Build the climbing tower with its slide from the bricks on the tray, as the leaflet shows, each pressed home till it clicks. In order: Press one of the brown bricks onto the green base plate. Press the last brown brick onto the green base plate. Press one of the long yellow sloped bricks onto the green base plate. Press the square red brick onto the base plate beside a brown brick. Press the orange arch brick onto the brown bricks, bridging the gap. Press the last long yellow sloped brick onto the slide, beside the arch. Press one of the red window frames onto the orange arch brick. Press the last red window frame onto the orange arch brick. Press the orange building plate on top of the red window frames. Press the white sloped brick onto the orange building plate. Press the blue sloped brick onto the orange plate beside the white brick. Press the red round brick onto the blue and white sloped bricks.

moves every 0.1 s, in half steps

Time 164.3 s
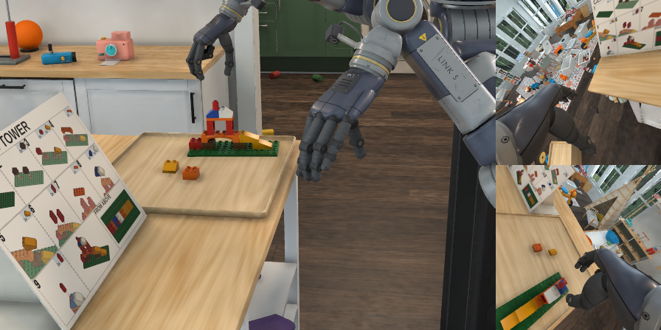C521 R472602680500600500409500458056t514512624i523582626m506582625r490540566l479539559e502536622 L526597507500600500578500562096t515512623i521394624m504394625r487393622l472396602e592600493

hold
hold
hold
hold
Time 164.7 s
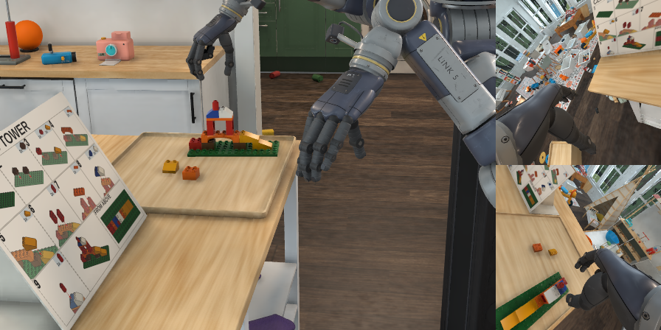C521 R472602680500600500409500458056t514512624i523582626m506582625r490540566l479539559e502536622 L526597507500600500578500562096t515512623i521394624m504394625r487393622l472396602e592600493

done
